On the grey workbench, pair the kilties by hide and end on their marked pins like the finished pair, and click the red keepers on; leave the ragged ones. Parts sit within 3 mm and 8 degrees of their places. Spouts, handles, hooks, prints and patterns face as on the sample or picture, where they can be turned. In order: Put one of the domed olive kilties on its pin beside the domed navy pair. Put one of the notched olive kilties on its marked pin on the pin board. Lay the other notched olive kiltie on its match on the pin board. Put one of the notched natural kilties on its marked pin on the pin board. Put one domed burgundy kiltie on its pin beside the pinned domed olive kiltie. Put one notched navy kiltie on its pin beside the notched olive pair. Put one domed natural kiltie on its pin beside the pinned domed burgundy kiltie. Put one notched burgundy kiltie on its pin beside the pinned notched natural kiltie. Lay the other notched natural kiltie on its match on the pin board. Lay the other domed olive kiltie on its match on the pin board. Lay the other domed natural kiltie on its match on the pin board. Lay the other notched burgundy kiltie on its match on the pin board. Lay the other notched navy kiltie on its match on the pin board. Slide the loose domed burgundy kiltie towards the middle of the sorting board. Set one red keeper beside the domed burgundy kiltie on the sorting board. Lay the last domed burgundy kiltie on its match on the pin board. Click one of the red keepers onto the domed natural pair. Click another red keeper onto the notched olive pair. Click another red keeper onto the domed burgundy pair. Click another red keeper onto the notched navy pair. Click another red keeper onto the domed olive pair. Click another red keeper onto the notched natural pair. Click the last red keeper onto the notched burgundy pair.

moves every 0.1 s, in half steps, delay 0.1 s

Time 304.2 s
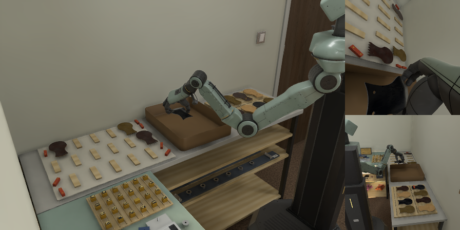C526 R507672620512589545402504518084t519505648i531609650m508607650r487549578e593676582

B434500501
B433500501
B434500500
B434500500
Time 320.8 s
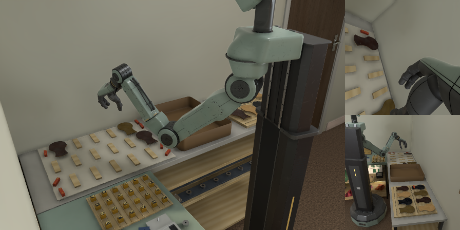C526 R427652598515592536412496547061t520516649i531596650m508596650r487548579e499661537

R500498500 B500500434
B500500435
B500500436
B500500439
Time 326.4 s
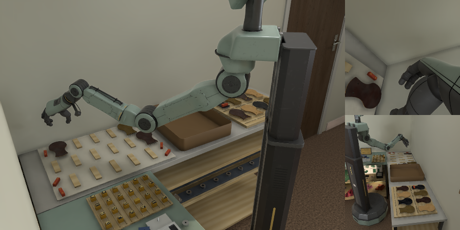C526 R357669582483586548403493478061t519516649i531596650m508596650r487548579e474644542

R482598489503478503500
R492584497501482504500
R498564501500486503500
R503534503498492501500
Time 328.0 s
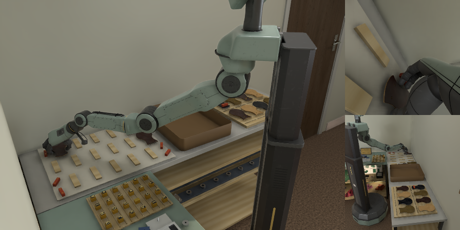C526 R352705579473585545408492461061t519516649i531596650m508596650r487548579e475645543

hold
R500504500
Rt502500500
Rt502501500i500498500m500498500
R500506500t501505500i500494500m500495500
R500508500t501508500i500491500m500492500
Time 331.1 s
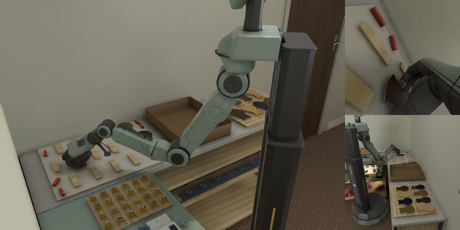C526 R384705554472585545409492459050t518521649i530591650m508588650r487548576e507678527

hold
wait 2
Rt500503500i500498500r500501499
R500504500t500501500i500499500
R502506499499500498500t500499500i500501500r500499500
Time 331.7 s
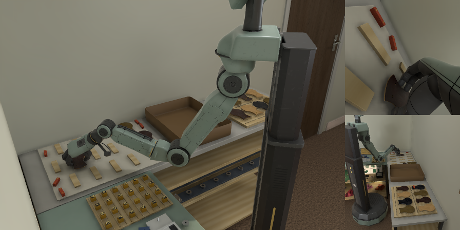C526 R384705554472585545409492459050t518521649i531591650m508588650r487549576e507678527

Rm500501500r500499501
Ri500501500
R500506500t501498500i500502500m500502500
Rt501497500i500503500m500503500
R500506500t501493500i501507500m500508500
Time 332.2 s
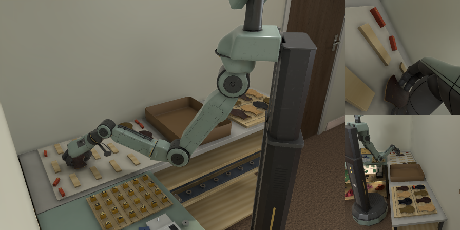C526 R384705554472585544409492459052t518520649i530592650m508589650r487548576e507678527

Rt502493500i501507500r500500502
Ri501506500r500500503
Rt503495500
R500502500t504496500
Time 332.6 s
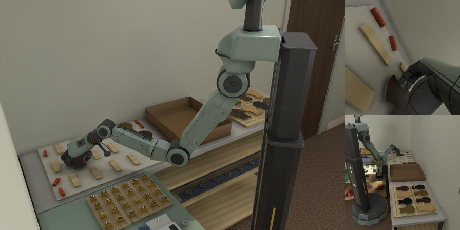C526 R384705554472585544409492459064t517515648i531599650m508597650r487548579e507678527

R500498500
R500486500t504498500i500498500
R500472500i500499500m500499500r500500501
R498450501503498503500t499506500i500496500m500496500
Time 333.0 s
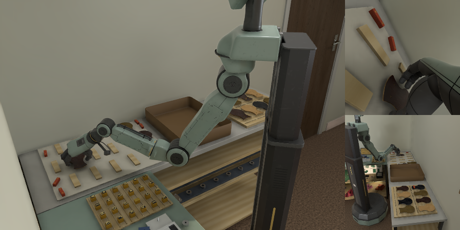C526 R384703554473585544409492459067t521512648i531599650m508597650r487548579e506678528

R498432501504498505500t498510500i500493500m500492500
R487418506504498507500t498512500i500490500m500490500
R471414512506498510500t499511500i500490500m500490500
R453422522509496511500t500509500i500490500m500495500
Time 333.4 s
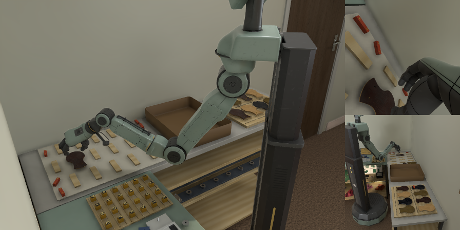C526 R382687555468583546410489457047t519523648i531590650m508587650r487548580e503676528

R438434530510496512500t500508500i500495500m500495500
R425450536509496513500t500502500i500495500m500496500
R418464539509496513500t500502500i500496500
R415476542509498513500i500498500r500500499
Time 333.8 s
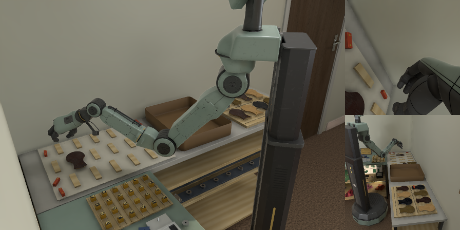C526 R366674561459576551413484454032t519530648i531582650m508581650r487548580e493668532

R413488543509496513500t500499500r500500499
R418496539508496512500t500502500i500499500r500501500
R426500537506496513500m500499500r500500499
R435502532506496513500t500500501i500499500m501500500r500500501
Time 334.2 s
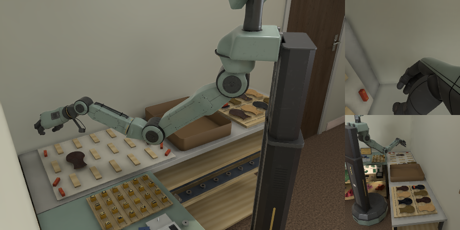C526 R349671569453570554415480451031t519531649i531581650m508580650r487549579e481655536

R444502527505498509500t500501500m500501500
R457502521504498507500m500501500
R478502511
hold
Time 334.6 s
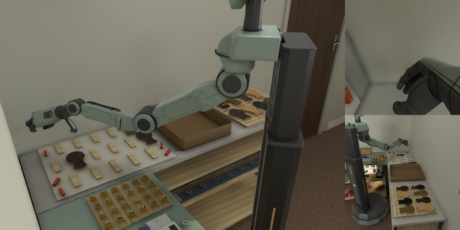C526 R336671576447564555418476449028t520533649i531580650m508580650r487549580e473643540

hold
hold
hold
hold
R500502500
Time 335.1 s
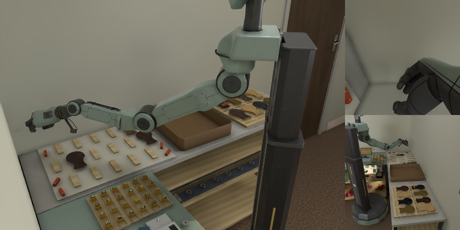C526 R336671576447564555418476448028t520533649i531580650m508580650r487549580e473642540

hold
hold
hold
R500506500
R500520500e500520500
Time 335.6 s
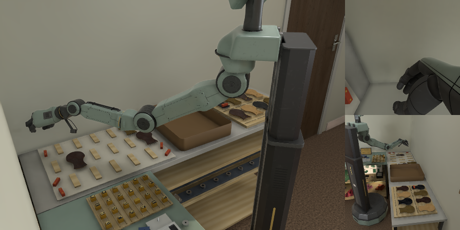C526 R336671576446564555418476448028t520533649i531580650m508580650r487549580e473642540

R500536500e500540500
R500548500e502548499
R500552500e502544499
R500548500e502540499
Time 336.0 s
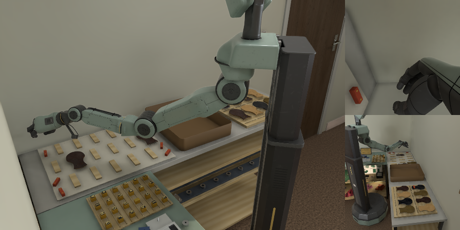C526 R336680576447564555418476448028t520533649i531580650m508580650r487549580e473649540

R500540500e500540500
R500538500e500542500
R500534500e500542500
R500520500e500532500
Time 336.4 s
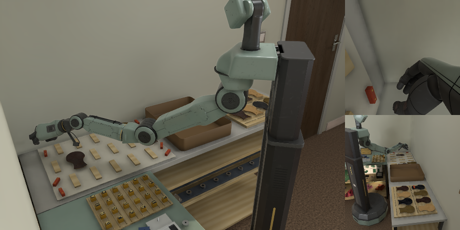C526 R336690576447564555418476448028t520533649i531580650m508580650r487549580e473658540

hold
hold
hold
hold
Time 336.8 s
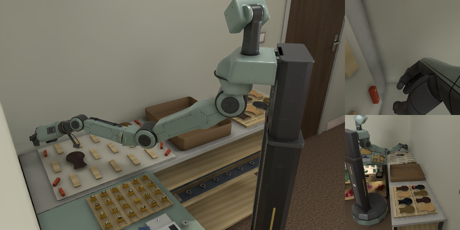C526 R336691576446564555418476448028t520533649i531580650m508580650r487549580e473662540

R496520498
R493538498
R494550500
R497552500501500502500
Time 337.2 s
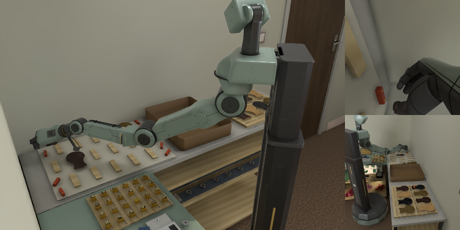C526 R335697576447564555418476448028t520533649i531580650m508580650r487549580e472661540

R500544500
R502532499
R500516500
R500506500t500499500
